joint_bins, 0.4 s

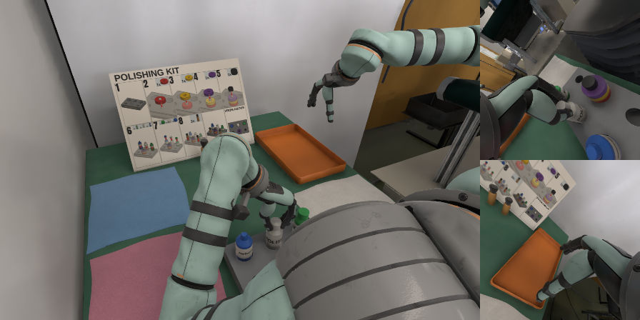R joints 96 45 -77 96 -146 90 -130, 575 -62 210, 0 0 -100, 100 0 0, 81, tips 13 -10 103, 18 89 104, 3 90 105. L joints 20 30 -6 129 122 -132 8, 335 160 97, 0 0 -100, 3 100 0, 13, tips 15 -25 104, 16 -50 104, 3 -51 104. Torso joints 240. Base. Camera -11 349 532, 78 -25 -58, -30 -95 0

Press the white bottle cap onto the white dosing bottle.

128 128 128 129 128 128 128 255 128 128 128 128 128 128 128 128 128 131 133 127 131 132 130 132 1 128 128 128 128 128 128 128 128 128 128 128 128 128
